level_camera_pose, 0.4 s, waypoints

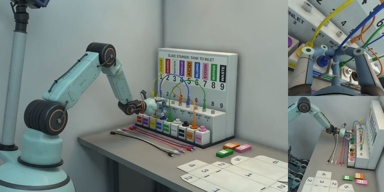R 109 470 1893, 77 19 61, 63 -17 -76, 0, tips 0 -12 132, 5 2 133, -4 2 133. Base. Camera 610, 0 21 98, 100 0 0
R527617723577519561563483424000t500500500i500500500m500500500 B500500500

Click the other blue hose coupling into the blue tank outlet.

R527620723576525560564484425019t500519485i474486472m524486473
